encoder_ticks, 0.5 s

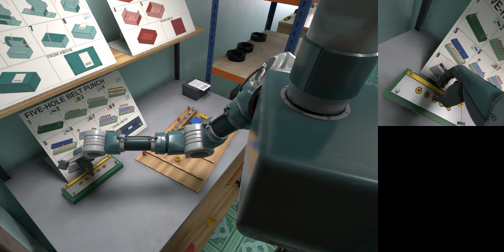R joints 30 13 -29 74 -2 -69 50, 646 -132 48, 1 2 -100, 93 -37 0, 18, tips 15 31 124, 23 63 126, 7 64 126, -10 40 65, -22 39 59. Torso joints 813. Base. Camera 141 264 736, 20 -73 -66, -96 -29 3
2389,2192,1713,2887,2021,1267,2613,18,15,31,124,23,63,126,7,64,126,-10,40,65,-22,39,59,813,0,0,2048

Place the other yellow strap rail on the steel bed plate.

2362,2223,1743,2996,2023,1178,2623,23,15,28,124,23,65,126,7,66,126,-10,40,65,-21,39,59,813,0,0,2048
